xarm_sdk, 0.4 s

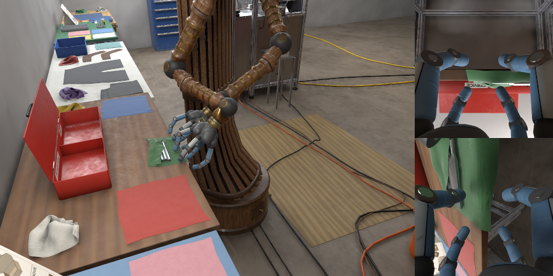R 98 -629 852, -47 -53 -71, 86 -9 -50, 95, tips 0 -57 179, 57 0 179, 0 57 179, -57 0 179. L -24 -505 847, -55 -61 -57, 80 -17 -58, 80, tips 0 49 179, 50 0 179, 0 -50 179, -49 0 179. Base. Camera 726 -1552 1599, -42 75 -51, 88 47 -3
right.set_servo_cartesian([98.2, -628.7, 852.0, -144.7, 29.9, 103.1])
right.set_gripper_position(414)
right.move_thumb(0.0, -57.3, 178.9)
right.move_index(57.2, 0.0, 179.1)
right.move_middle(-0.3, 57.5, 179.3)
right.move_ring(-57.2, 0.2, 179.0)
left.set_servo_cartesian([-23.9, -504.6, 846.8, -134.5, 35.5, 108.7])
left.set_gripper_position(347)
left.move_thumb(0.0, 49.4, 179.0)
left.move_index(49.9, 0.0, 178.8)
left.move_middle(0.0, -49.9, 178.8)
left.move_ring(-49.5, -0.3, 179.0)
base.move(0.0, 0.0, 0.0)

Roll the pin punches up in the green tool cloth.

right.set_servo_cartesian([82.5, -643.0, 853.9, -144.6, 29.9, 102.6])
right.set_gripper_position(406)
right.move_thumb(0.0, -57.0, 178.9)
right.move_index(56.2, 0.0, 179.1)
right.move_middle(-0.3, 56.8, 179.3)
right.move_ring(-56.2, 0.2, 179.0)
left.set_servo_cartesian([-40.8, -521.6, 848.1, -134.5, 35.3, 108.6])
left.set_gripper_position(350)
left.move_thumb(0.0, 50.1, 179.3)
left.move_index(49.3, -0.1, 179.3)
left.move_middle(0.0, -50.0, 179.1)
left.move_ring(-49.8, -0.4, 179.1)
